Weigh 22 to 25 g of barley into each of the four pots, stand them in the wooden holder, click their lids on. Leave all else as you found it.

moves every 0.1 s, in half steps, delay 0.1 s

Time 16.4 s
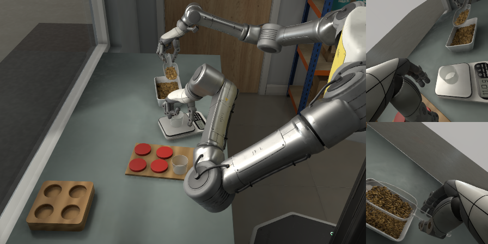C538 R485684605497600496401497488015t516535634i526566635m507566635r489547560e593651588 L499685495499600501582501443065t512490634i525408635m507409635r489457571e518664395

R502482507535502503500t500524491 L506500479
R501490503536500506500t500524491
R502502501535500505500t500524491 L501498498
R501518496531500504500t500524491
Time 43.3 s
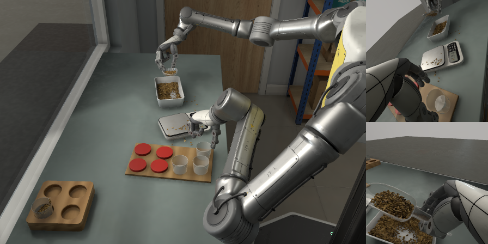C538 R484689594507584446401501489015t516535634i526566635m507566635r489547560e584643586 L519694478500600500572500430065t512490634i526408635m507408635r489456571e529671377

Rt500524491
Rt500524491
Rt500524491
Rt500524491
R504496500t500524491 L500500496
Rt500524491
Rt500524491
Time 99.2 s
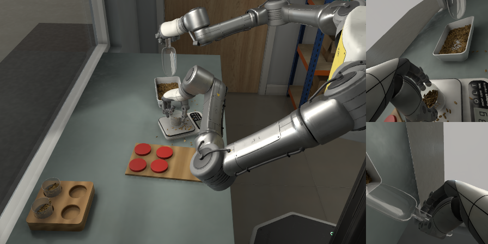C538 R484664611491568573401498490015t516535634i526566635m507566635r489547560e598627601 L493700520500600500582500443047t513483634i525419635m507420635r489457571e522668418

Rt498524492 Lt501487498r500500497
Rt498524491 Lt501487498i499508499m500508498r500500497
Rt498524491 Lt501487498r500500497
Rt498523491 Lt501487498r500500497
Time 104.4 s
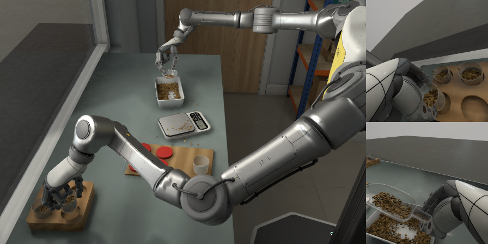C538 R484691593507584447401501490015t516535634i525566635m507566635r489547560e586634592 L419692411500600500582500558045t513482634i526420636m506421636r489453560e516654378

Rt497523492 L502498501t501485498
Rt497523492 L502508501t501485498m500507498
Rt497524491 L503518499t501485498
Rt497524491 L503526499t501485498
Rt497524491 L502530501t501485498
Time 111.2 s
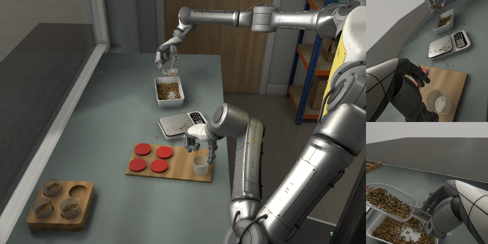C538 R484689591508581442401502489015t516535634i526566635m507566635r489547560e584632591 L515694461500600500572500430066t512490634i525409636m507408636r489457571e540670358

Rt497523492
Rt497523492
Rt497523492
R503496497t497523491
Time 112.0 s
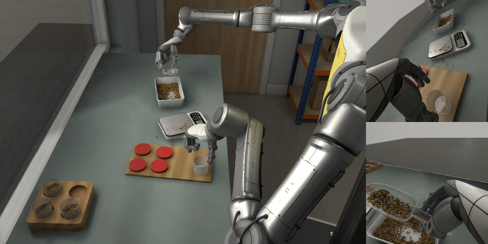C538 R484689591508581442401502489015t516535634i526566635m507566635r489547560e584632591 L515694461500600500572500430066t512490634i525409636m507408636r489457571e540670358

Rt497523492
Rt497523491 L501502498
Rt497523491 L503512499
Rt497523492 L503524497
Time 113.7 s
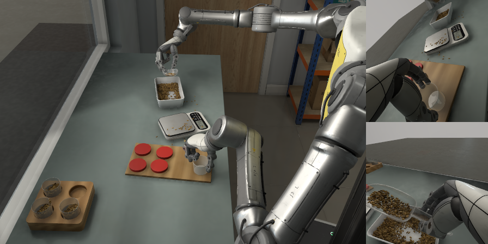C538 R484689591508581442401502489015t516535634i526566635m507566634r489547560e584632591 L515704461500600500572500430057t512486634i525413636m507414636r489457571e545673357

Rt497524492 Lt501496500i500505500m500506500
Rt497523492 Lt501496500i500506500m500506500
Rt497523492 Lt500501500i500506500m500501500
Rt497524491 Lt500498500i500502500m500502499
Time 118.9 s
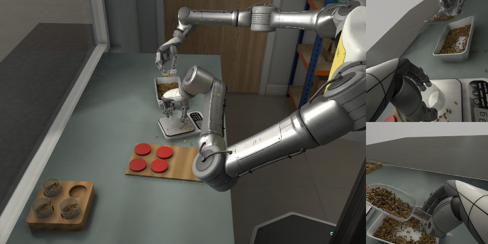C538 R484690592509580441401504490015t516535634i525566635m506566635r489547560e583632591 L493700520500600500582500443046t513483634i526420636m507421636r489454560e524670419

Rt496523491 Lt501486498
Rt496523491 Lt501486498
R502494494t496523491 Lt501486498
Rt496523491 Lt501486498
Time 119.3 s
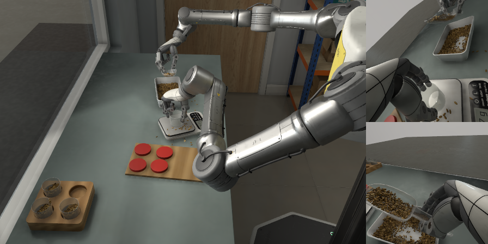C538 R484690592509580441401504490015t516535634i525566635m506566635r489547560e583631591 L493700520500600500582500443046t513483634i526420636m507421636r489454560e524670419

Rt496523492 Lt501486498
Rt496523492 Lt501486498i499507499
Rt496523492 Lt501486498
Rt496523491m500491496 Lt501486498
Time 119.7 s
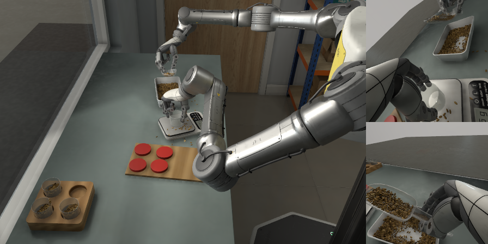C538 R484690591509580441401504490015t516535634i525566635m506566635r489547560e583631591 L493700520500600500582500443046t513483634i526420636m507421636r489454560e524670419

Rt496523491 Lt501488499i499506499m500506499
Rt496523491 Lt500496500i500502500m500502500
Rt496523492 Lt500501500i500499500m500499500
Rt496523492
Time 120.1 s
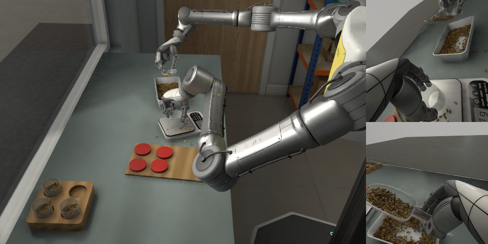C538 R484690592509580441401504490015t516535634i525566635m507566635r489547560e583631591 L493700520500600500582500443046t513483634i525420636m507421636r489454560e524670419

Rt495523492 Li500499500m500499500
Rt495523492 Lt500501500i500499500m500499500
Rt495523492 L501498496500498500500t500502500i500497500m500497500
Rt495523492 Lt499506500i500493500m500493500r500501503
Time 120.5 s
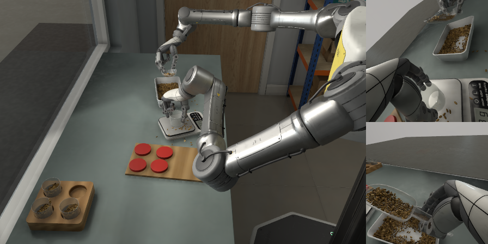C538 R484690592509580441401504490015t516535634i525566635m507566634r489547560e583631591 L493700520500600500582500443050t513485634i526419636m507419636r489454560e524670419

Rt495523491 L501498498500500500500t499507500i500490500m500490500r500501506
Rt495524491 Lt499505500m500492499r500501506
Rt495523492 Lt500501500r500501506
Rt495523492 Lt500499500r500501505
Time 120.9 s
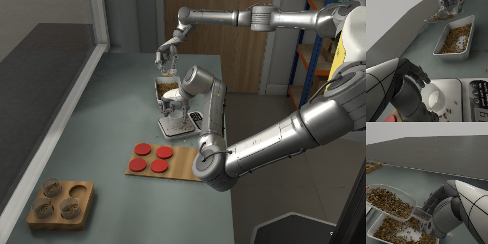C538 R484690592509580441401504490015t516535634i525566635m507566634r489547560e583631591 L493700520500600500582500443066t512491634i526409636m507409636r489455566e524670419

Rt495523492 L501496498r500501504
R503494503506500500500t495523492 L501482498t500499500
R503488514515502500500t495523492 L501464496
R506482524525506501500t495523492 L505444481
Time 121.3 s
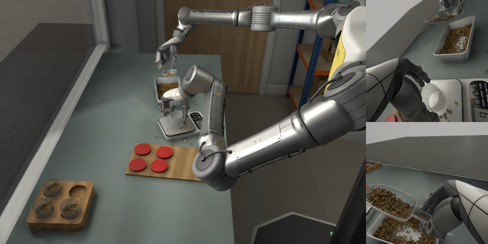C538 R484690592509580441401504490015t516535634i525566635m507566634r489547560e584631591 L493699520500600499582500443066t512491634i526408636m507408635r489456571e524670420

R507476526533508502500t495523492i499488496e531468530 L511432461e480480481
R509474527538508502500t495523492 L516448431e485492451
R508474524538508502500t495524492 L520474405e498508424
R507478520538508502500t495524491 L522490395e509514413
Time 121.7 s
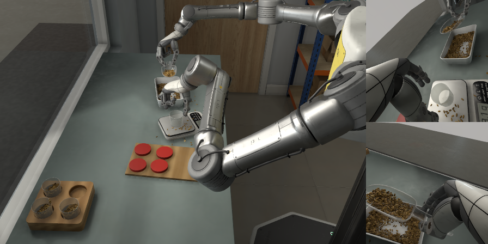C538 R485687598506591459400505495015t516535634i526566635m507566634r489547560e591624598 L495688515499600500582501443066t512490634i526408636m507408635r489456571e521667414

R506476517538508502500t495524491 L523494399e512510415
R507476514538508502500t495524491 L518496421
R506480511538508502500t495523491 L512496447
R506482507538508502500t495523491 L507498472
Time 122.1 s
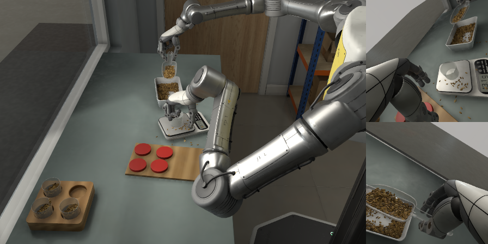C538 R486682604504599486400504503015t516535634i527566635m507566635r489547560e597618602 L499685494499600500582501443066t512490634i526408636m507408635r489456571e523670396

R505484504539508500500t495523491
R503494499539506500500t495523492
R500506496536506501500t495523492
R497528492530504501500t495523492
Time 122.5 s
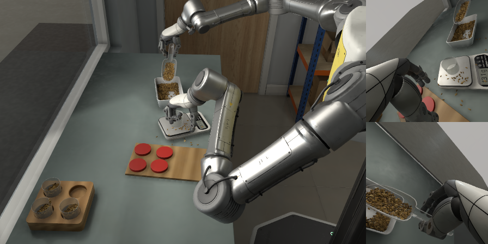C538 R487679608503599515400501510015t516535634i527566635m507566635r489547560e598616603 L500685489500600500582500443066t512490634i526408636m507408635r489456571e524670393

R494544489522500500500t495523492
R495548481512500498500t495524492
R498544467t495524492
R504536458496500500500t495524491 L501498496
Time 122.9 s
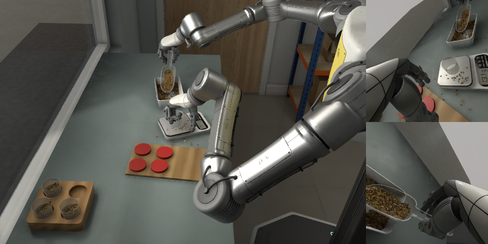C538 R485687606504594534401500512015t516535634i527566635m507566635r489547560e595623600 L500685489500600500582500443066t512490634i526408636m507408635r489456571e524670393

R508530454490500503500t495523491
R510522452486500503500t495523491
R511520455480500501500t495523491
R510516470473500502500t495523492
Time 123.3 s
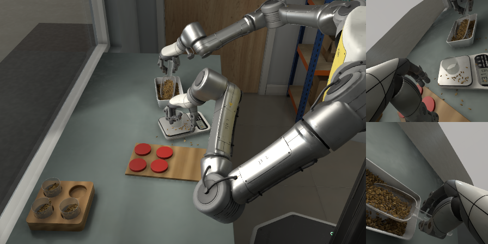C538 R486694597503596528401499512015t516535634i527566635m507566635r489547560e596629599 L500685489500600500582500443066t512490634i526408636m507408635r489456571e524670393

R508508484468498505500t495523492
R507500505464496503500t495523492
R503494519462494502500t495523492
R497490525464490503500t495524491
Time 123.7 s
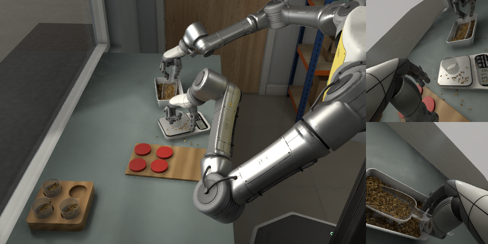C538 R488698592501600506401500511015t516535634i527566635m507566634r489547560e599629601 L500685489500600500582500443066t512490634i526408636m507408635r489456571e524670393

R493490523464484503500t495524491
R489490517468482500500t495524491
R485486511468480500500t495523492
R487486501466480499500t495523492
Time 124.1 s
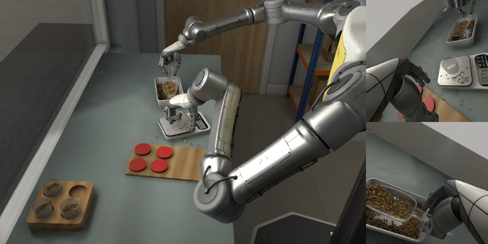C538 R486696597500598480400500500015t516535634i527566635m507566634r489547560e597625601 L500685489500600500582500443066t512490634i526408636m507408635r489456571e524670393

R491484494464484499500t495524491
R498478484465490497500t495524491
R503474477463496496500t495523491
R504478478469498496500t495523492
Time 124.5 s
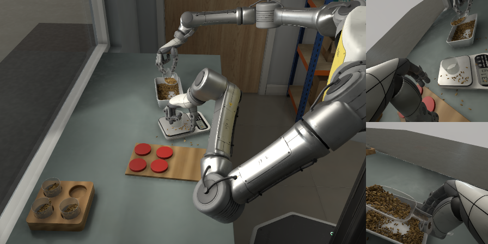C538 R484693595505589455401499489015t516535634i527566635m507566634r489547560e587629594 L500685489500600499582500443066t512490634i526408636m507408635r489456571e524670393

R505484481477500497500t495523492
R505488487486500497500t495523492
Rt495523492
Rt495524491m500492497
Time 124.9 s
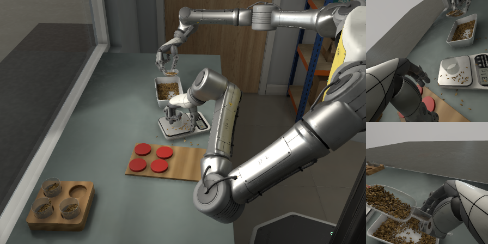C538 R484690591507580440401499488015t516535634i527566635m507566634r489547560e584630591 L500685489500600500582500443066t512490634i526408636m507408635r489456571e524670393

Rt495524491
Rt495524491
Rt495523492
Rt495523492
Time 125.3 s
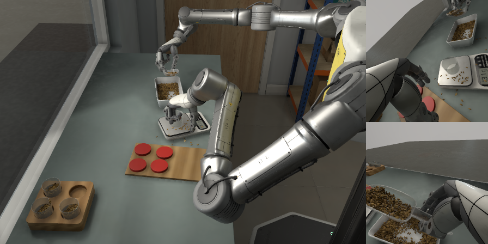C538 R484689591507579440401500488015t516535634i527566635m508566635r489547560e583630591 L500685489500600500582500443066t512490634i526408636m507408635r489456571e524670393

Rt495523492
Rt495523492
Rt495523492
Rt496523491
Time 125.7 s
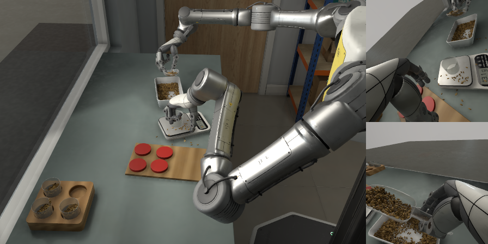C538 R484689591507579440401500488015t516535634i527566635m508566635r489547560e583630591 L500685489500600500582500443066t512490634i526408636m507408635r489456571e524670393

Rt496523491
Rt496523492
Rt496523492
Rt496523492
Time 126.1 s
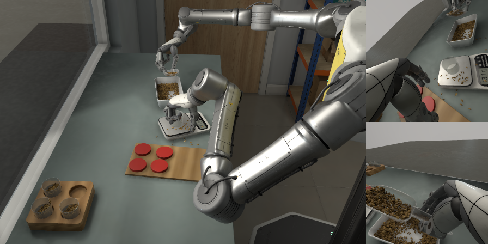C538 R484689591507579440401500488015t516535634i527566635m508566635r489547560e583630591 L500685489500600500582500443066t512490634i526408636m507408635r489456571e524670393

Rt496523492
Rt496523491
Rt496523491
R501496498503502499500t496523491
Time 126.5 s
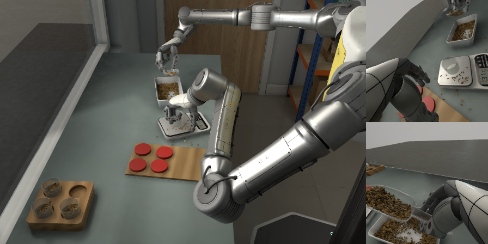C538 R484690591507579440401500488015t516535634i527566635m508566635r489547560e583630591 L500685489500600500582500443066t512490634i526408636m507408635r489456571e524670393

R503494499506506496500t496523492
R503494499508506497500t496523492
R502494505507504498500t496523492
R499494525t496523492
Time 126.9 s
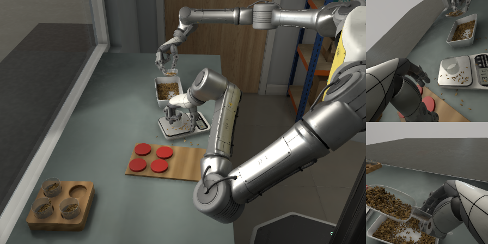C538 R484689592507581442400502491015t516535634i527566635m508566635r489547560e585629593 L500685489500600500582500443066t512490634i526408636m507408635r489456571e524670393

R498496533503502499500t496523491i497488495
R500498500t496523491
R506494464502500501500t496523492e519498516
R509488461508500501500t496523492i498487496
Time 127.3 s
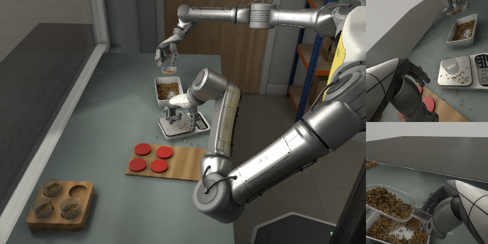C538 R483689596507582444400503492015t516535634i526566635m508566635r489547560e582629591 L500685489500600499582500443066t512490634i526408636m507408635r489456571e524670393

R509478467516500502500t496523492m499491497
R509470461526500504500t496523492
R509466450533500504500t496523491
R511466440535500505500t496523491m499491496
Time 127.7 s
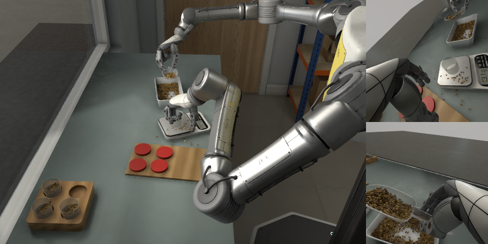C538 R485687590506587452400503492015t516535634i526566635m507566635r489547560e592624599 L500685489500600500582500443066t512490634i526408636m507408635r489456571e524670393

R513470430535500505500t496523491
R515482418535498505500t496523492
R516498410533498504500t496523491
R515514409527500502500t496523491e480510490
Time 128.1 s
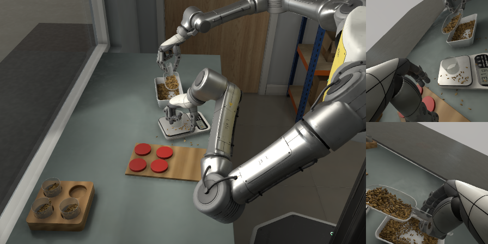C538 R487681575503598480400501493014t516535634i526566635m507566635r489547560e597614603 L500685489500600500582500443066t512490634i526408636m507408635r489456571e524670393

R513522417523500503500t496523491
R510518437516500504500t496523492
R507512460510500502500t496523492
R505504481t496523492
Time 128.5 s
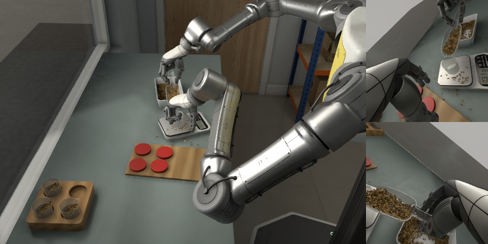C538 R489684560501600496400501493014t516535634i526566635m507566635r489547560e594618601 L500685489500600500582500443066t512490634i526408636m507408635r489456571e524670393

Rt497523492
Rt497523492
Rt497523492
Rt497523491
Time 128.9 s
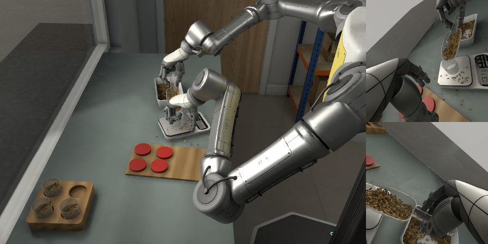C538 R490686557501600499400501493015t516535634i526566635m507566635r489547560e593619600 L500685489500600500582500443066t512490634i526408636m507408635r489456571e524670393

Rt497523491
R500498500t497523492
R500500500t497523492
Rt497523492
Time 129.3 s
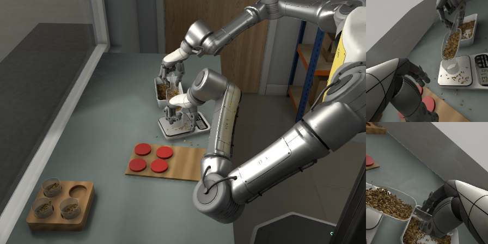C538 R490686557501600499400501493014t516535634i526566635m507566635r489547560e593619600 L500685489500600500582500443066t512490634i526408636m507408635r489456571e524670393

Rt497523492
Rt497523492
Rt497523492
Rt497523492
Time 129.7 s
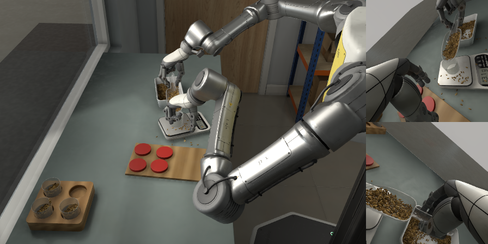C538 R490686557501600499400501493015t516535634i526566635m507566635r489547560e593619600 L500685489500600500582500443066t512490634i526408636m507408635r489456571e524670393

Rt497523492
R502488494506498502500t497523492
R501474487517498505500t497523492
R502464479526498504500t497523492
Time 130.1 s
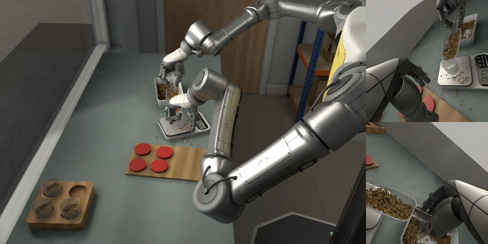C538 R490685557500600501400500492015t516535634i526566635m507566635r489547560e593619600 L500685489500600500582500443066t512490634i526408636m507408635r489456571e524670393

R503464475531498504500t497523492
R504466474533500504500t497523492
R505468472533500504500t497523492
R505472470533500502500t497523492i497487495
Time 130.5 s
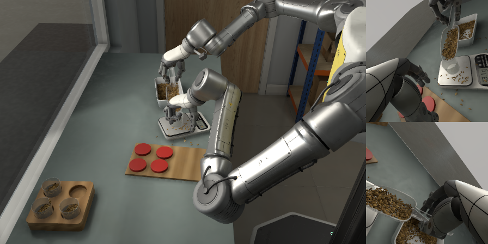C538 R490678553496597522400498491015t516535634i526566635m507566635r489547560e588617598 L500685489500600500582500443066t512490634i526408636m507408635r489456571e524670393

R504472467533500502500t497523492
R505478472527500502500t497523492
R503486482516500502500t497523492
R503492488510500502500t497523492
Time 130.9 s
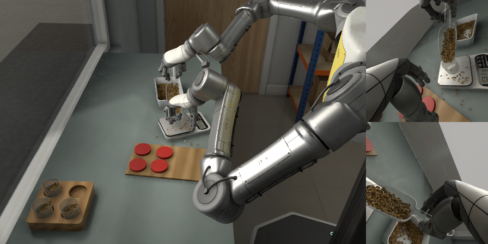C538 R490673549494590542400498491015t516535634i526566635m507566635r489547560e580615593 L500685489500600500582500443066t512490634i526408636m507408635r489456571e524670393

R504492491506500500500t497524492
R503492493507500498500t497524492e487492490
R503492493506500500500t497524491e487490490
R504492491506500500500t497523491
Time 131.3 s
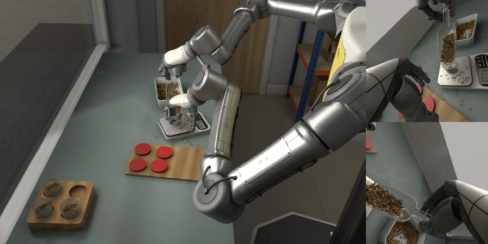C538 R491671547493587549400498491015t516535634i526566635m507566635r489547560e577614591 L500685489500600500582500443066t512490634i526408636m507408635r489456571e524670393

R504492491506500500500t497523491
R502494490506500500500t497523491
R501494492508500501500t497523492
R503492493508500501500t496523492
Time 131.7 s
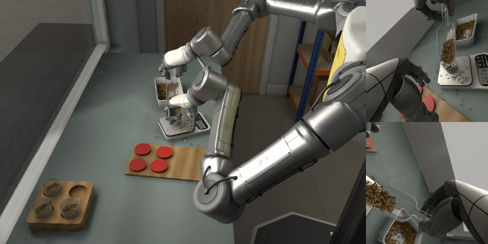C538 R491670545493584554400498491014t516535634i526566635m507566635r489547560e575613589 L500685489500600500582500443066t512490634i526408636m507408635r489456571e524670393

R504492491506500500500t496523492
R502500501496500499500t496523492
R498516521479500498500t496523491
R498526538467500498500t496524491
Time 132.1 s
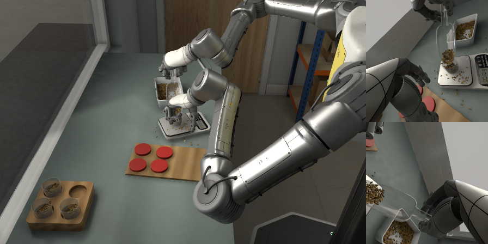C538 R491669544493583556400498491015t516535634i526566635m507566635r489547560e574613588 L500685489500600500582500443066t512490634i526408636m507408635r489456571e524670393

R498526542463500496500t496523492
R499518530471500497500t496523492
R501508513485500500500t496523492
R502500501t496523492
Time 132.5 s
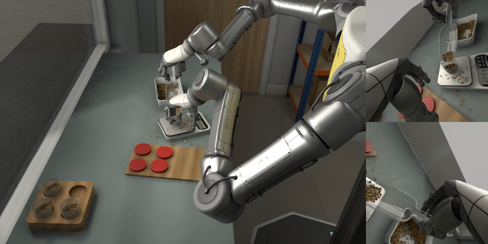C538 R490675551496593535400499491014t516535634i526566635m507566635r489547560e583615595 L500685489500600500582500443066t512490634i526408636m507408635r489456571e524670393

Rt496523491
Rt496524491
Rt496523491
Rt496523492
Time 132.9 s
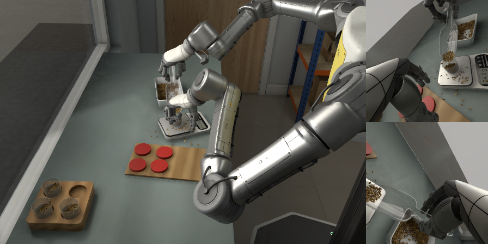C538 R490675551495594533400498491014t516535634i526566635m507566635r489547560e584616596 L500685489500600500582500443066t512490634i526408636m507408635r489456571e524670393

Rt496523492
R503494493506498500500t496523492
R505486483517498500500t496523492
R505482476525498501500t496523491
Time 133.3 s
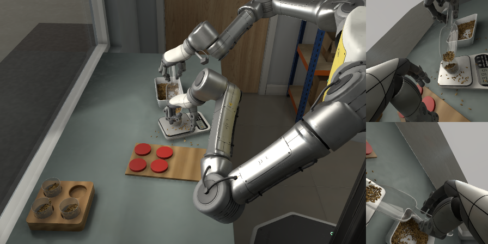C538 R490675551495594535400498490015t516535634i526566635m507566635r489547560e584616595 L500685489500600500582500443066t512490634i526408636m507408635r489456571e524670393

R504482474525500501500t496524491e463490475
R505480470527500502500t496523492e460488471
R506474464531500504500t496523492e454488465
Rt496523492
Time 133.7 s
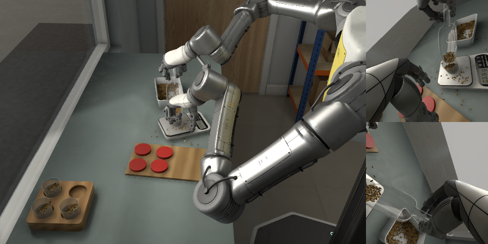C538 R491671547494587549401499490014t516535634i526566635m507566635r489547560e577613590 L500685489500600500582500443066t512490634i526408636m507408635r489456571e524670393

R501506509492500499500t496523492
R498522533470500495500t496523491
R498526542463500496500t496523491
R500520532471500497500t496523491
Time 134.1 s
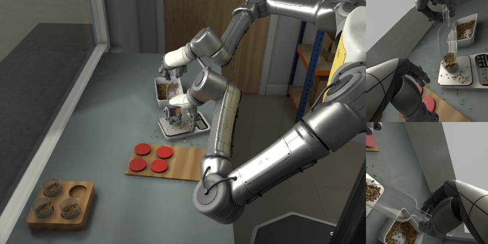C538 R491671545493585553401499489015t516535634i526566635m507566635r489547560e577614591 L500685488500600500582500443066t512490634i526408636m507408635r489456571e524670393

R501508513486500499500t496523492
Rt496523492
Rt496523492
Rt496523492
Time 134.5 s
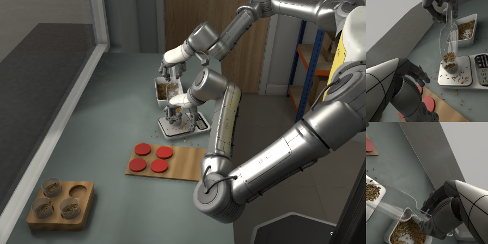C538 R490674550495592538401499490015t516535634i526566635m507566635r489547560e582615594 L500685489500600500582500443066t512490634i526408636m507408635r489456571e524670393

Rt496523492
Rt496523492
Rt496523492
Rt496523492
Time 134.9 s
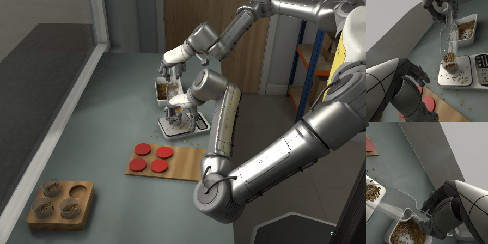C538 R490674550495592538401499490015t516535634i526566635m507566635r489547560e582615595 L500685489500600500582500443066t512490634i526408636m507408635r489456571e524670393

Rt496523492
R504492491506500502500t495523491
R505486483514500503500t495523491
R504482478520500504500t495523492
